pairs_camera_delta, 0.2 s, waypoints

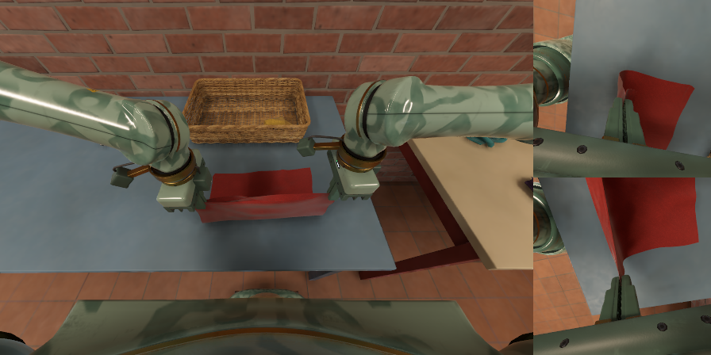R 150 36 399, 1 57 82, -4 -82 57, 2. L -151 58 406, 0 57 82, -2 -82 57, 2. Base. Head 0 56. Camera 497, 0 -56 -83

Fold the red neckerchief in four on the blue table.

R: position x=-1 y=-19 z=+16 rotation rx=+0.5 ry=-0.3 rz=-0.4 grip=-2 | L: position x=-1 y=-10 z=+12 rotation rx=+0.1 ry=-0.2 rz=-0.2 grip=-1 | base forward=+0 left=+0 turn_left=+0.0
